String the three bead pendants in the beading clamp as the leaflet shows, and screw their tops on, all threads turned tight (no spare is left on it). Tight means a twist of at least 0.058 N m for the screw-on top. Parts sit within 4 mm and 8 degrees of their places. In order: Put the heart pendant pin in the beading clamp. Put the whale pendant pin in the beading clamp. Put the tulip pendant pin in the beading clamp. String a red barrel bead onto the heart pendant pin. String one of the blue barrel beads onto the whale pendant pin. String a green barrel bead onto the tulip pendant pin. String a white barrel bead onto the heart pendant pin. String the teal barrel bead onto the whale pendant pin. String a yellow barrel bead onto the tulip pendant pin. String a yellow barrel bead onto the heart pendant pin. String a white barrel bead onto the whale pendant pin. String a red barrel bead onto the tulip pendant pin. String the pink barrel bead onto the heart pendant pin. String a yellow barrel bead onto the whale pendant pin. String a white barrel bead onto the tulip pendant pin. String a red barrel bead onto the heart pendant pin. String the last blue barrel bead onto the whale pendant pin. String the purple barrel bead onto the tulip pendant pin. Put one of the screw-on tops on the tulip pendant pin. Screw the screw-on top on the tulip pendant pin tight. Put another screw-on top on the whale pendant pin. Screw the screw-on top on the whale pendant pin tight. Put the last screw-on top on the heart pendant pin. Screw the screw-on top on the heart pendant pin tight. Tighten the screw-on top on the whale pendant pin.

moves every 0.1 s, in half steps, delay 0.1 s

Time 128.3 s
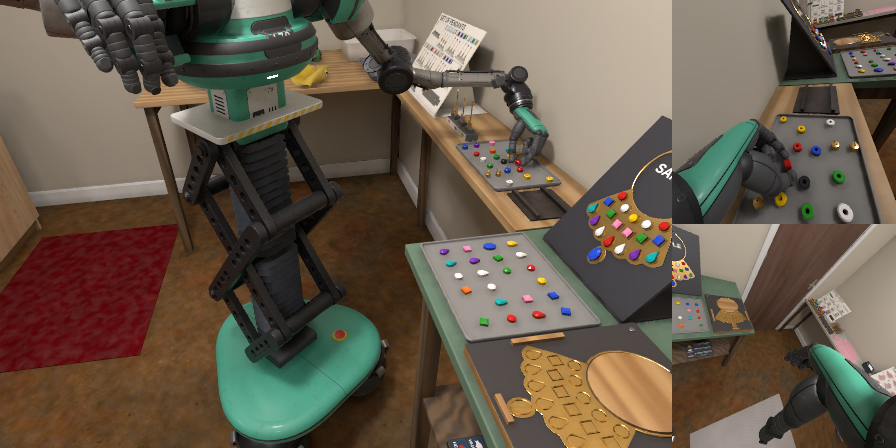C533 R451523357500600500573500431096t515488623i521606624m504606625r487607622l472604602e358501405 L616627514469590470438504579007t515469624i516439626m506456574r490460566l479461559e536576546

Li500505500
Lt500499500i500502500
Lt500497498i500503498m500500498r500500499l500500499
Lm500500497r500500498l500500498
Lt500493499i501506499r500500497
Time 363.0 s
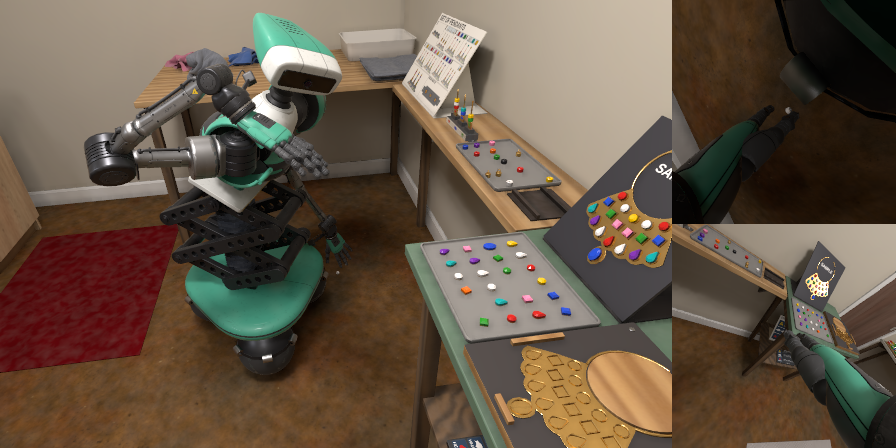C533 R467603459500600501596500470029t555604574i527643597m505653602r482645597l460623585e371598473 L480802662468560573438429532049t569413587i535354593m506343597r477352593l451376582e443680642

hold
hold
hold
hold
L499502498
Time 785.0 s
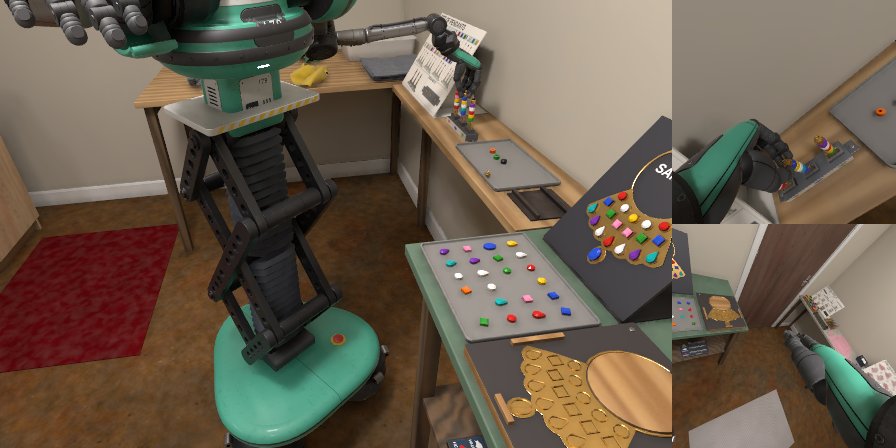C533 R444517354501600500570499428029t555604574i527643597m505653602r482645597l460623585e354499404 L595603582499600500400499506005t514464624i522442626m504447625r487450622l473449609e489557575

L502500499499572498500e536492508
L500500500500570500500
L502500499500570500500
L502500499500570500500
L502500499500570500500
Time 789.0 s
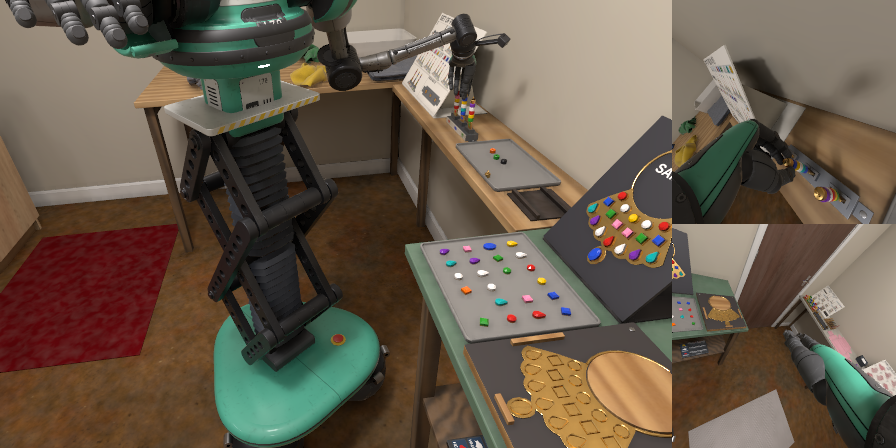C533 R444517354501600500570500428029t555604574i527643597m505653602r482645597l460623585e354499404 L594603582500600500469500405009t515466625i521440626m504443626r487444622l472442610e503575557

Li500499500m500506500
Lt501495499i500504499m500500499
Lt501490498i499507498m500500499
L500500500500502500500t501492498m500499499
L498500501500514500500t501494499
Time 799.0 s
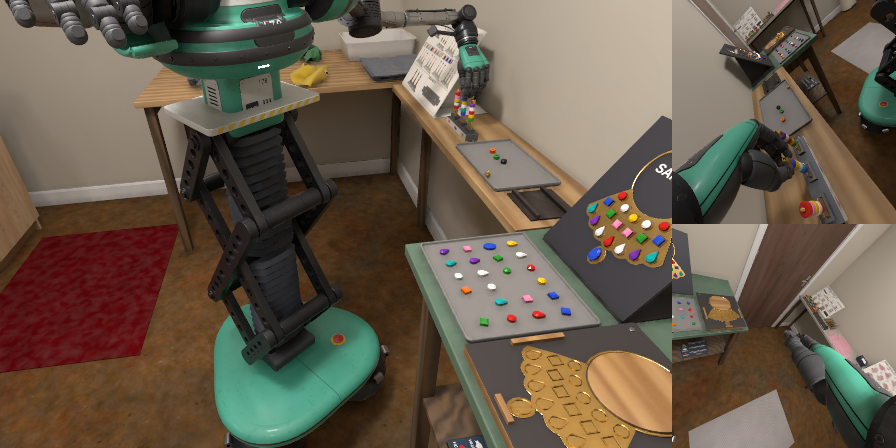C533 R444517354501600500570499428029t555604574i527643597m505653602r482645597l460623585e354499404 L595603581501600498491502600004t515462624i521440626m504448624r487449622l473447609e521546578

L498498501501510502500
Lt502488496i499511496
L500500500
hold
hold
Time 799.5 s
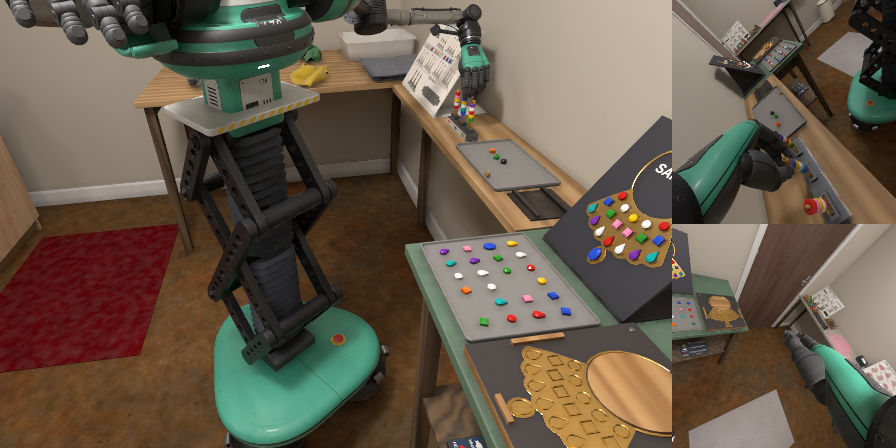C533 R444517354501600500570500428029t555604574i527643597m505653602r482645597l460623585e354499404 L595603581501600499497501600004t515462624i521440626m504448624r487449622l473447609e522545578

Lt501487496i499512496
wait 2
Lt502486495i499513496
hold
Lt501489497i499511497
L501500502t500496499i500504499
L503500503t500501500i500500499m500499500
Lt500501500i500499500r500498500l500498500
Lt500502500i500498500m500497500r500497500l500497500
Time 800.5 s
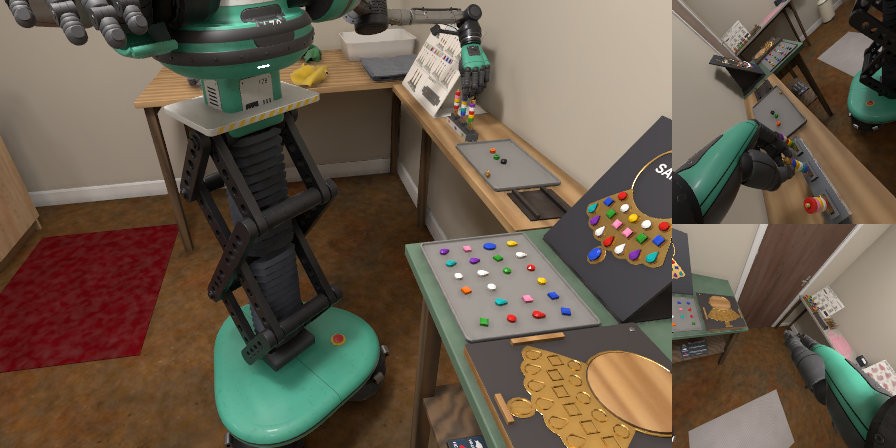C533 R444517354501600500570499428029t555604574i527643597m505653602r482645597l460623585e354499404 L596603582501600499497501600007t515464625i521438626m504447624r487449622l473446609e523545577

Lt500502500i500498500m500497500r500496500l500496500
Lt500505499i500495499m500493500r500494500l500494500
Lt500508499i500493499m500489500r501490500l499488500
Lt500507500i500496500m500490501r501492499
Li500499500r500491500l500492500
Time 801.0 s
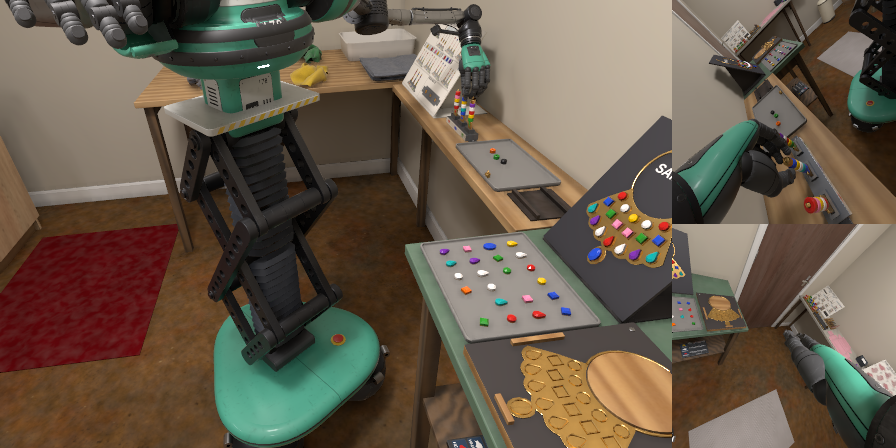C533 R444517354501600500570499428029t555604574i527643597m505653602r482645597l460623585e354499404 L596603582501600499497501600023t515471624i521432625m504436625r488439621l472434609e523545577

hold
Li500501500m500499500
Lr500498500
hold
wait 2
L498498501500486500500e480498507
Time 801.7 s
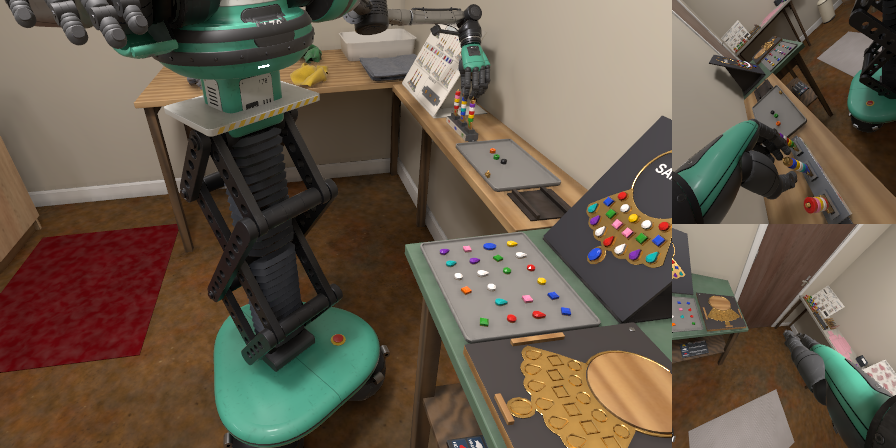C533 R444517354501600500570499428029t555604574i527643597m505653602r482645597l460623585e354499404 L596603582501600499497501600025t515473625i521433626m504433625r488433622l473431609e523545577

L497498500502472499500
L497498500499456498500
L497498500499442498500
L497500500500436500500
L499500498500436500500
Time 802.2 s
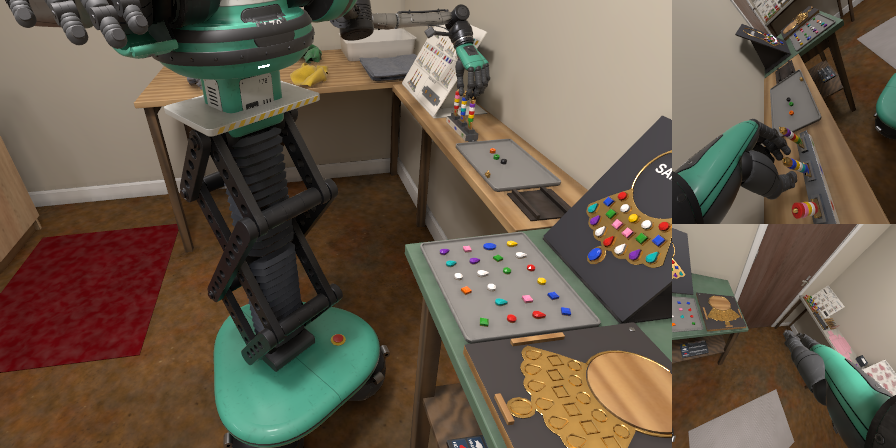C533 R444517354501600500570499428029t555604574i527643597m505653602r482645597l460623585e354499404 L595603582501600500455501589025t515473625i521433626m504433625r488432622l473431609e509549580

L499498498500434500500
L499498498499436498500
L500500500499450498500
L500500500500466500500t500496500i500504500m500503500r500503500l500503500
L502500499500484500500t500494500i500506500m500505500r500505500l500505500
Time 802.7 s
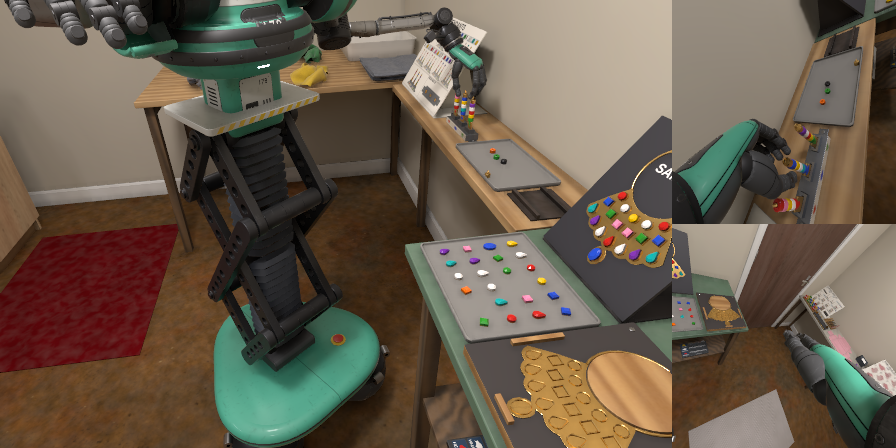C533 R444517354501600500570499428029t555604574i527643597m505653602r482645597l460623585e354499404 L595603582501600500417501556024t515473625i521433626m504434625r488433622l473432609e495554578

Li500506500l500505500
Lt500495500i500506500m500505500r500505500l500506500
L500500500500500500500t500495500i500506500m500505500r500505500l500506500
Lt500495500i500506500m500505500r500505500l500506500
Lt500500499i500501499m500505500r500505500l500506500
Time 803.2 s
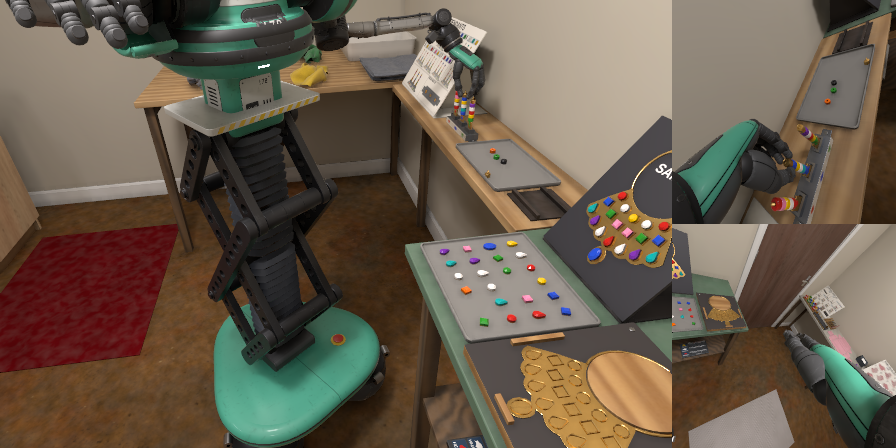C533 R444517354501600500570499428029t555604574i527643597m505653602r482645597l460623585e354499404 L595603582501600500416501555010t515466625i522441626m504442625r488441622l472441610e495554578

Lt500500499m500505500r500505500l500506500
Lm500505500r500505500
Li499502500m500501500r500505500
L500498500500506500500t501492498i499505499m500500499
L500498500498516501500t501486496i499508498m500501498
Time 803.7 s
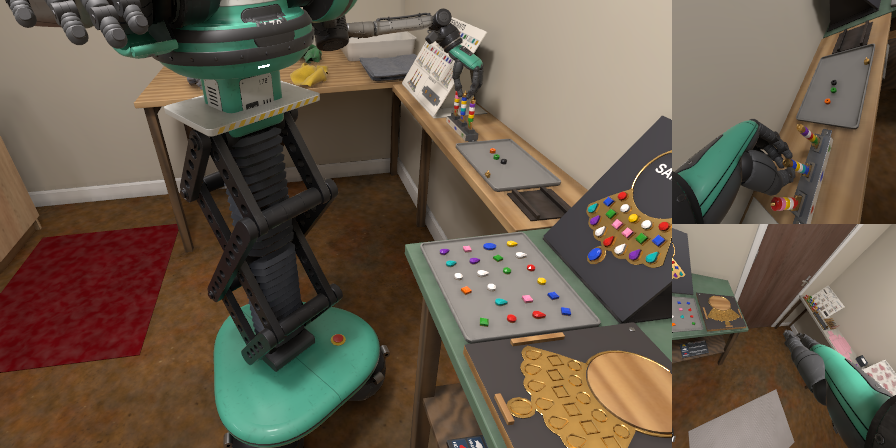C533 R444517354501600500570499428029t555604574i527643597m505653602r482645597l460623585e354499404 L595603582501600500417501556008t515466624i521441626m504446625r488448622l472447610e495554578

L500500500498526501500t502482494i500510496m500503498
L500500500500532500500
L502500499500536500500i499512496m501504499l500501500
L502498499500536500500
L500498500500536500500t501487496
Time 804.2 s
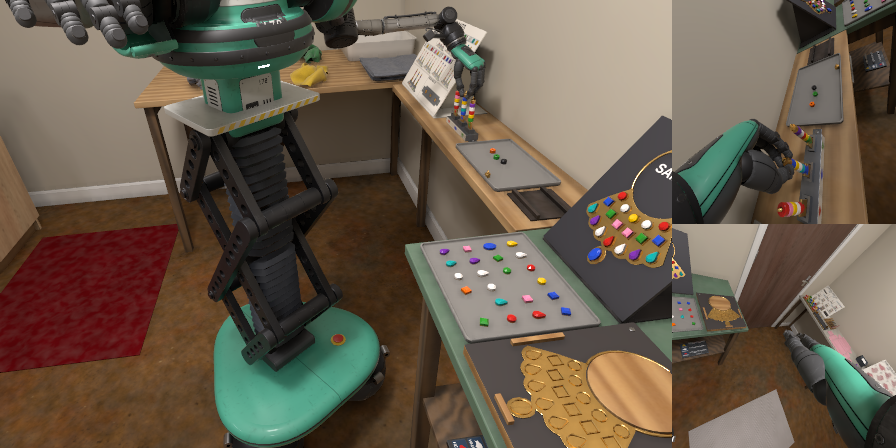C533 R444517354501600500570499428029t555604574i527643597m505653602r482645597l460623585e354499404 L595603581501600499437501578004t515463623i521440626m504448625r488449622l472448610e503552579

L500500500500538500500i499513495
L502500499500538500500
L502498499500536500500
L500498500501536502500
L500498500500536500500t500485495m500501499
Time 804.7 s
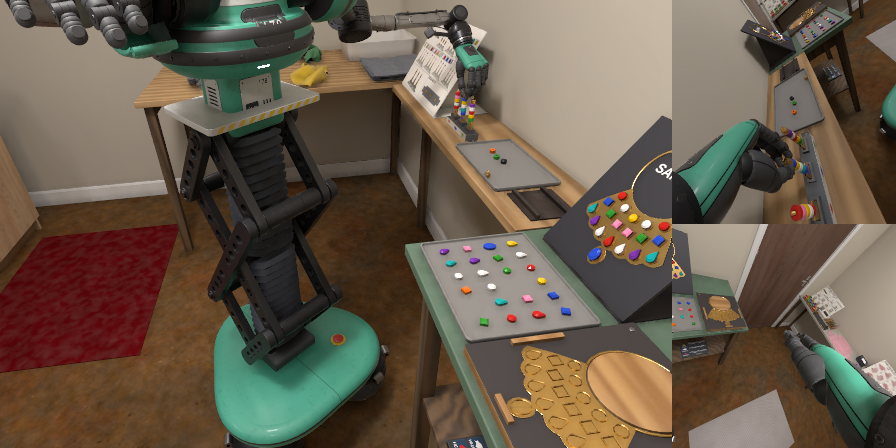C533 R444517354501600500570499428029t555604574i527643597m505653602r482645597l460623585e354499404 L595603581501600499468501595004t516463624i521441626m504449624r488449622l472448610e513549579

L500500500500536500500
L500500500500536500500
L502498499500528500500
L502498499500518500500
L500500500501510502500
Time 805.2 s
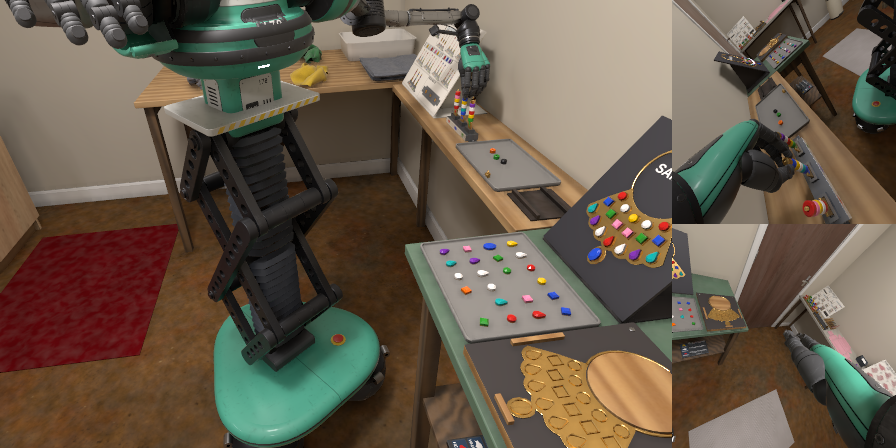C533 R444517354501600500570500428029t555604574i527643597m505653602r482645597l460623585e354499404 L595603581501600498495502600004t515463624i521441626m504448624r488449622l472448610e521545578

hold
hold
hold
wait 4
L500498503t500489496i499511496
Lt500496499i500504499m500501500
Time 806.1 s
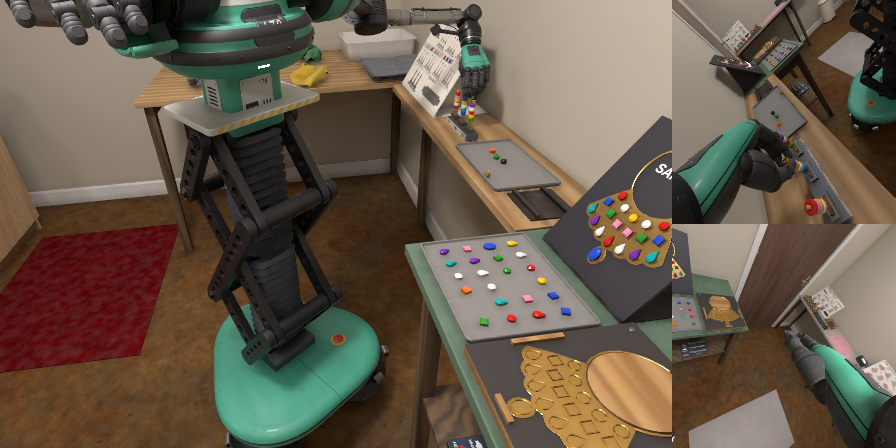C533 R444517354501600500570500428029t555604574i527643597m505653602r482645597l460623585e354499404 L595603581500600499497501600004t515463624i521441626m504448624r488449622l472448610e522545577

L500498503t500501500i500499500m500499500
L498500501502500499500t500501500i500499500r500498500l500498500
L500500500t500502500i500498500m500498500r500497500l500497500
Lt500502500i500498500m500497500r500496500l500496500
Lt500505500i500495500m500493500r500494500l500494500
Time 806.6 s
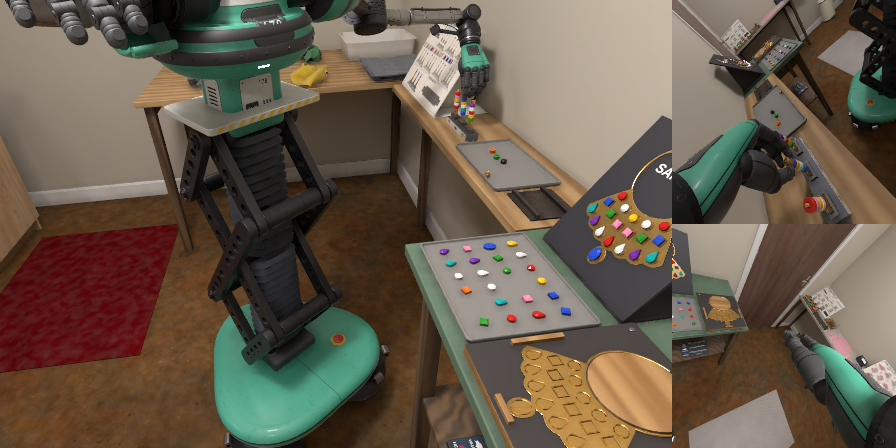C533 R444517354501600500570499428029t555604574i527643597m505653602r482645597l460623585e354499404 L595603582501600499497501600009t515465624i522438626m504445625r488446622l472445609e522545578

Lt500508500i499493499m500488500r500491499l500487500
Li499496499r500492500l500488500
Lt500504500r500491500l500491500
Li500501500m500498501
hold
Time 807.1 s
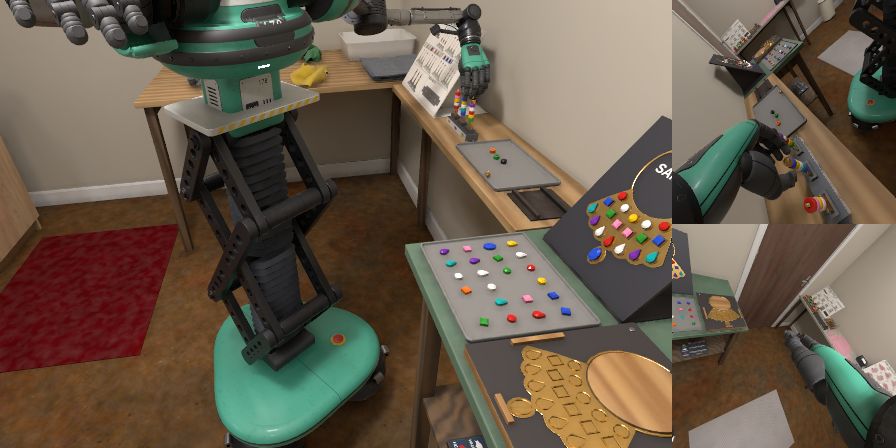C533 R444517354501600500570499428029t555604574i527643597m505653602r482645597l460623585e354499404 L595603582501600499497501600025t515473624i521432625m504434625r488434621l472431610e522545578

hold
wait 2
L500498500498488501500
L498498501497474500500
L497500500500456500500
L497500500500442500500e437522510
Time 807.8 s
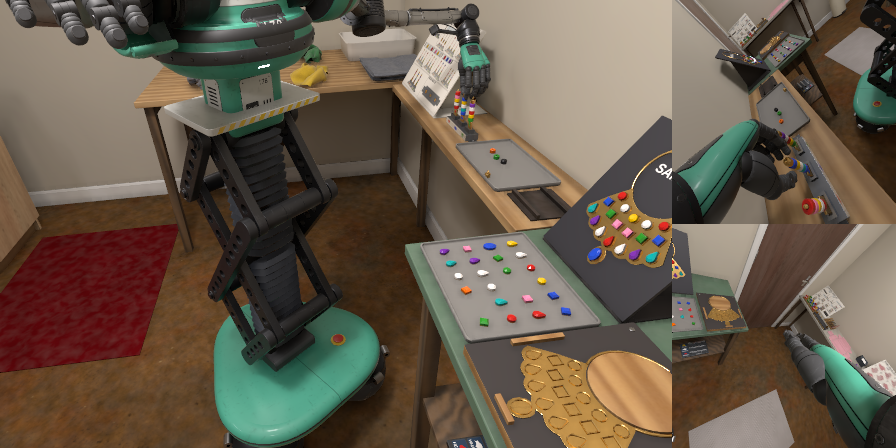C533 R444517354501600500570500428029t555604574i527643597m505653602r482645597l460623585e354499404 L595603582501600499483502599025t515473624i521433625m504433626r488433621l472431610e516548578

L499500498500436500500
L499500498500436500500
L499498498500436500500
L499500498500436500500
L500500500499450498500
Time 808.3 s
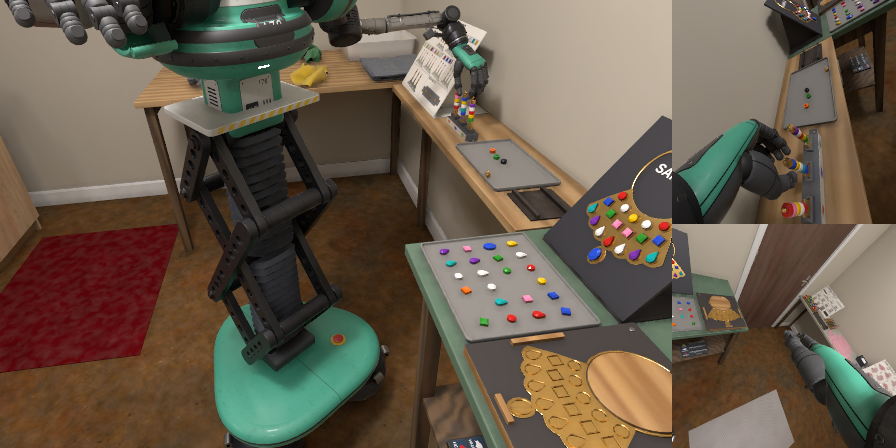C533 R444517354501600500570499428029t555604574i527643597m505653602r482645597l460623585e354499403 L595603582500600499431501572025t515473624i521433625m504433626r488433621l472431610e499553579

L500500500499466498500t500497500i500503500m500503500r500502500l500504500
L500500500500484500500t500495500i500505500m500505500r500504500l500506500
Lt500495500i500505500m500506500r500504500
L500500500500500500500t500496500i500505500m500506500r500504500l500506500
Lt500496500i500505500m500506500r500504500l500506500
